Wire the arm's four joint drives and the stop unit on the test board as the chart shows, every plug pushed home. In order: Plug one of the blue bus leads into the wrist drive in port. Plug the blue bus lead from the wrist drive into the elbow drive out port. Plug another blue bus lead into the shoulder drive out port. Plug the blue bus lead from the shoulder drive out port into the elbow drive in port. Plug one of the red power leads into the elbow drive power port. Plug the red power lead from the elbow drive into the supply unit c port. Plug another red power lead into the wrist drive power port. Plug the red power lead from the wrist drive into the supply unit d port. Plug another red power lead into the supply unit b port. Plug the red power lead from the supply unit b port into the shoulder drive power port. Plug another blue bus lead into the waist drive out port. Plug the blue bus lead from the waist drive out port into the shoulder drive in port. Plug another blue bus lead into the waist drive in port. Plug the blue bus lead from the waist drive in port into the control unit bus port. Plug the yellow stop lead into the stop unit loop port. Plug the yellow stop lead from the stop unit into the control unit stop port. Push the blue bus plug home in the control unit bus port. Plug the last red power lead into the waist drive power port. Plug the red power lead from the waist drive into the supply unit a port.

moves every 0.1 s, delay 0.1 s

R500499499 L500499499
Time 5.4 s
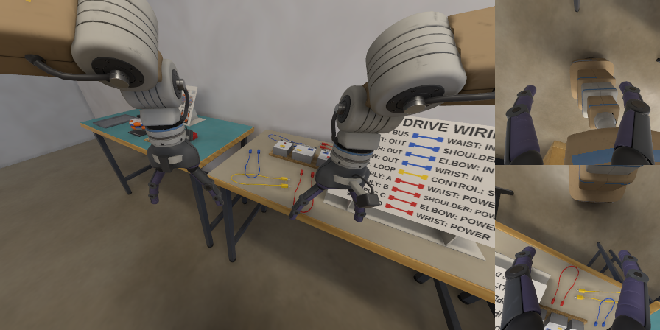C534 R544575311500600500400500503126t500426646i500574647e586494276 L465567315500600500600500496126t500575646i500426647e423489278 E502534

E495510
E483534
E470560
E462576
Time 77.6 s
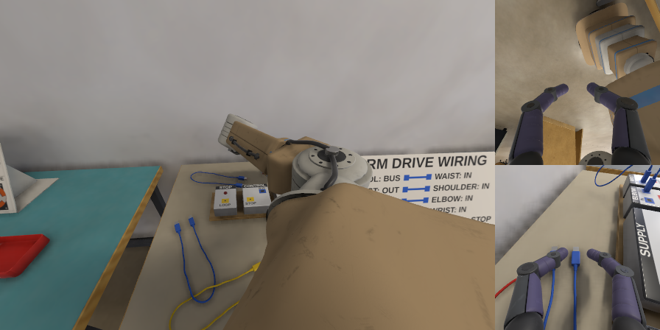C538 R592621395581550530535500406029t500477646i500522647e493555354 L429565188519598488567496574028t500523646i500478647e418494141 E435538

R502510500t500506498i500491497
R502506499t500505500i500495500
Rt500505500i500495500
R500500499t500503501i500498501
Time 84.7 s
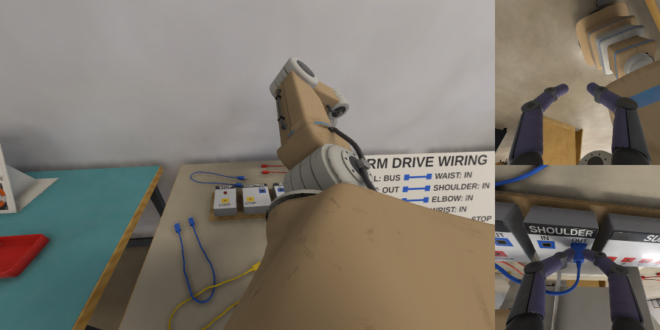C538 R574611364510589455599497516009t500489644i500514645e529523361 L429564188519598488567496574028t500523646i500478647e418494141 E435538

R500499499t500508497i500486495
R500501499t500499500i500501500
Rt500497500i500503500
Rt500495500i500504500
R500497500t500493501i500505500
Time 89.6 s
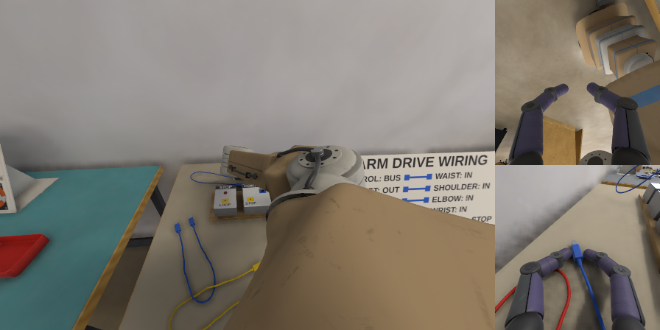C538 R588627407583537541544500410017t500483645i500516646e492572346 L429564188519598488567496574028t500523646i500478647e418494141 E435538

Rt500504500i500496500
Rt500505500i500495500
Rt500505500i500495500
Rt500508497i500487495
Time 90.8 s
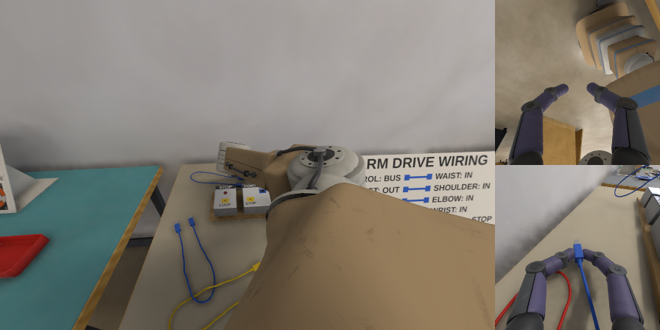C538 R586621406583539541544500410006t500490645i500512646e490569346 L429564187519597488567496574028t500523646i500478647e418494141 E435538

R467467487492504515500
R459469485490505521500
R456467482489506525500
R458466480488505525500
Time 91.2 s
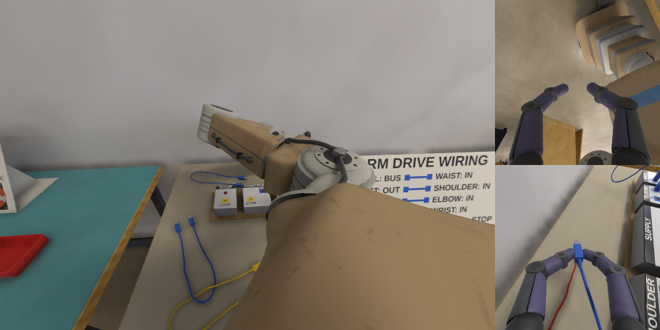C538 R570608400572563531539500408006t500490645i500512646e481544346 L429564187519597488567496574028t500523646i500478647e418494141 E435538

R460464478488504525500
R462462477487504526500
R464461476486503527500
R468463475486502526500
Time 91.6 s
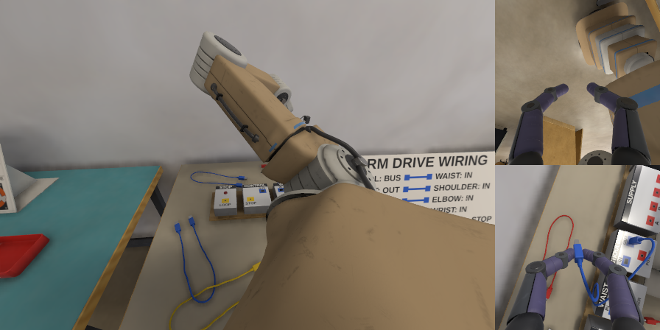C538 R552594391544589514535498406006t500490645i500512646e486511342 L429564188519597488567496574028t500523646i500478647e418494141 E435538

R470469477486501525500
R474477480487500523500e543465494
R479485484489499519500
R483492488491498515500
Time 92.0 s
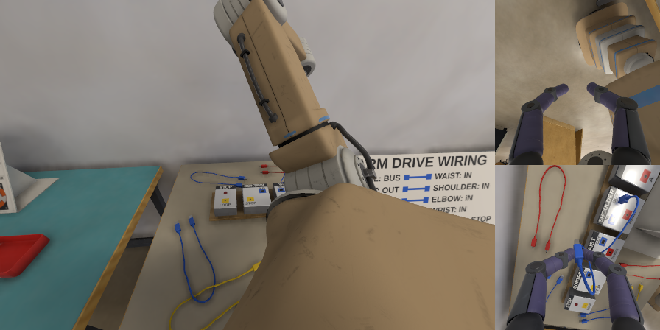C538 R538583381511599496536493407006t500490645i500512646e501492337 L429565188519597488567496574028t500523646i500478647e418494141 E435538

R490496493495499508500
R497497497498500503500
R500498499499500501500
hold
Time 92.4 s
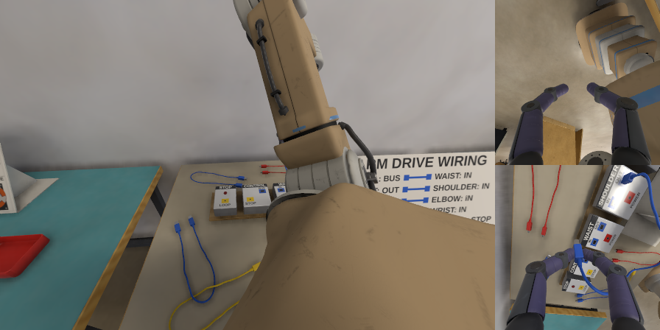C538 R534582379501600490538491408006t500490645i500512646e509488337 L429565188519597488567496574028t500523646i500478647e418494141 E435538

hold
hold
hold
hold
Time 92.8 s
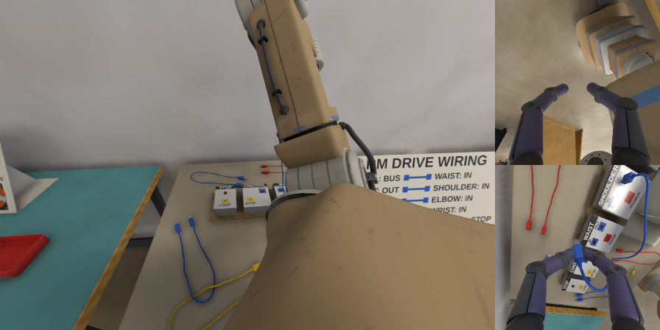C538 R534582379501599490538490408006t500490645i500512646e510488338 L429565188519598488567496574028t500523646i500478647e418494141 E435538

hold
hold
hold
hold
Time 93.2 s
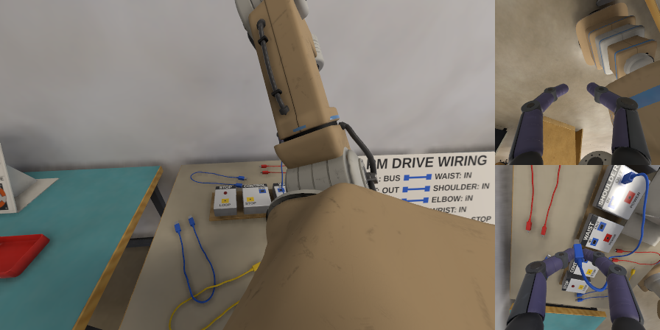C538 R534582379501599490538490408006t500490645i500512646e510488338 L429565188519598488567496574028t500523646i500478647e418494141 E435538

hold
hold
hold
hold
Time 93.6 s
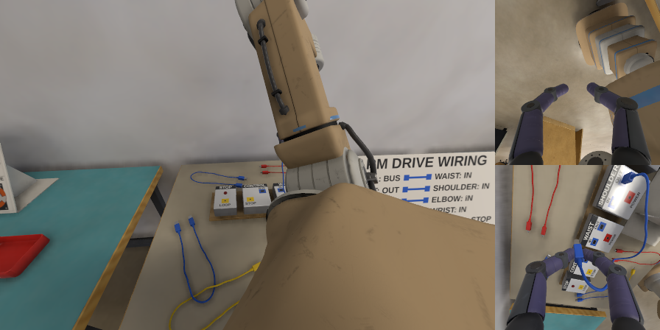C538 R534582379501599490538490408006t500490645i500512646e510488338 L429565188519598488567496574028t500523646i500478647e418494141 E435538

hold
hold
hold
hold
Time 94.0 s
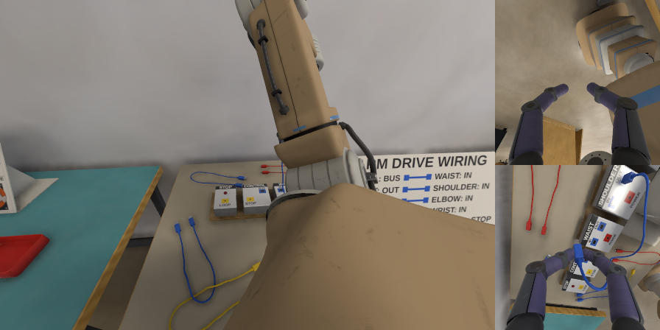C538 R534582379501599490538490408006t500490645i500512646e510488338 L429565188519598488567496574028t500523646i500478647e418494141 E435538

hold
hold
hold
hold
B499499500
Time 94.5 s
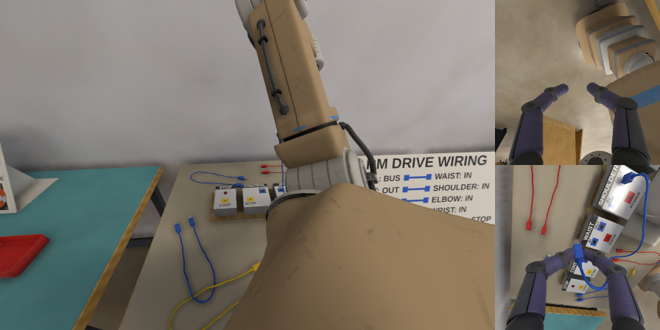C538 R534582379501599490538490408006t500490645i500512646e510488338 L429565188519598488567496574028t500523646i500478647e418494141 E435538

B493495494
B482488484
B471480475
B463475468
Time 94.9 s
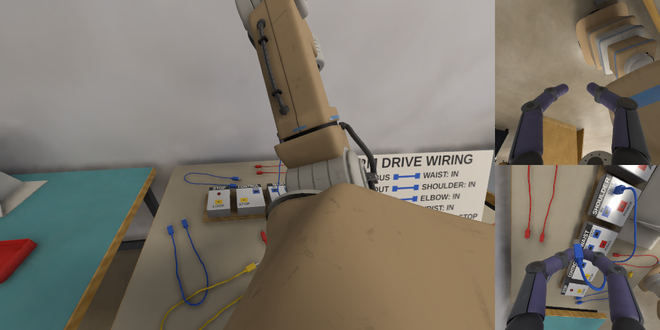C538 R535581379501599490538490408006t500490645i500512646e509488338 L430565187519597488567496574028t500523646i500478647e419494140 E435538

B458472464
B457472463
B462475467
B471481474
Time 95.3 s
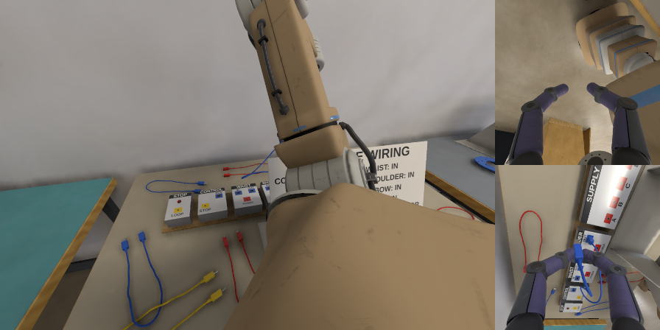C539 R534582379500599490538490408006t500490645i500512646e505488337 L429564187518598488567496574028t500523646i500478647e416494138 E435538

B483488485
B491493492
B491492492
B484485484
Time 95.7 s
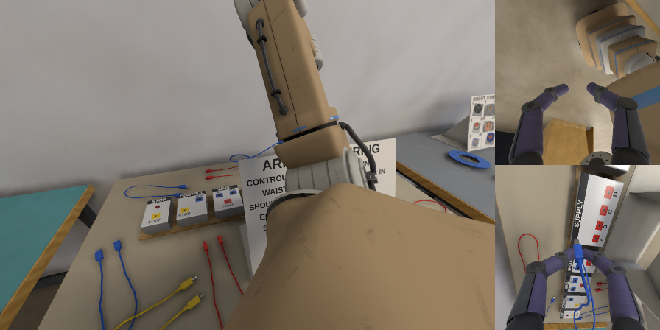C538 R534581379501599490538490408006t500490645i500512646e508488337 L428565187519597488567496574028t500523646i500478647e417495140 E435538

B476476475
B470471469
B466468466
B466467465
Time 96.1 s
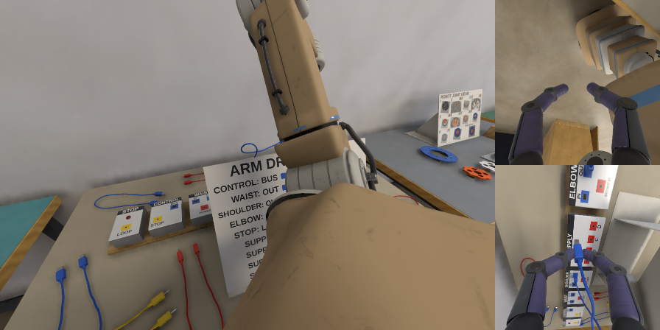C538 R535582379501599490538490408006t500490645i500512646e511488338 L430565187519598488567496574028t500523646i500478647e419494140 E435538

B469470468
B475475474
B483483483
B493493492
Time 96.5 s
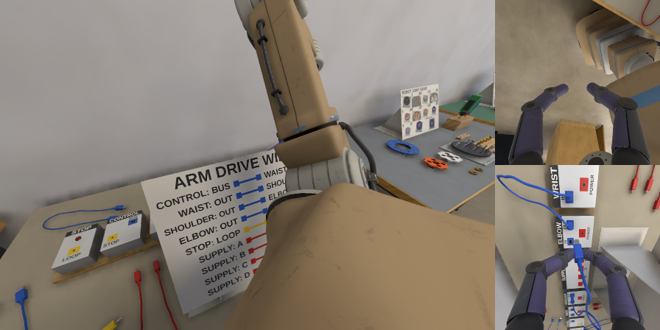C539 R534582379500599490538490408006t500490645i500512646e506488337 L428564187518598488567497574028t500523646i500478647e416495139 E435538

hold
hold
hold
hold
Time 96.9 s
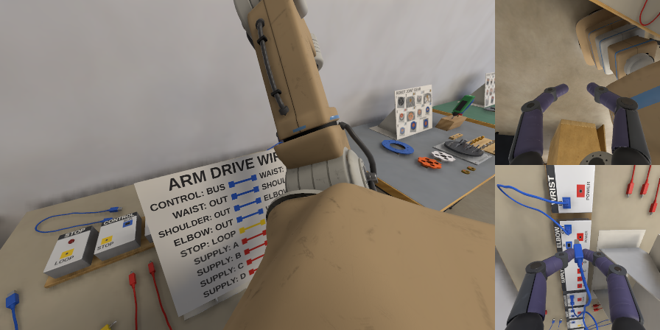C538 R534581379501599490538490408006t500490645i500512646e510488338 L429565188519597488567496574028t500523646i500478647e418495141 E435538

hold
hold
Rt500531480i500454465
hold
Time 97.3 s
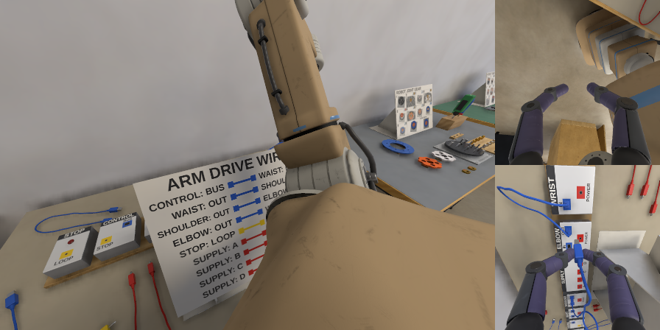C538 R534582379501599490538490408006t500490645i500512646e510488338 L429565188519598488567496574028t500523646i500478647e418494141 E435538

hold
hold
hold
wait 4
R491505497496498506500
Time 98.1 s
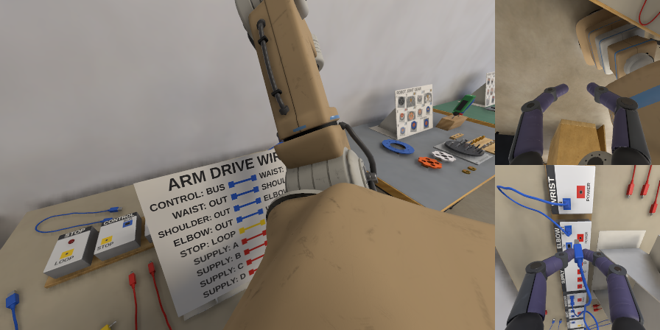C538 R534582379501599490538490408006t500490645i500512646e510488338 L429565188519598488567496574028t500523646i500478647e418494141 E435538

R481513495492497513500
R476523496490496516500
R476530497490495516500
R482530497493496511500
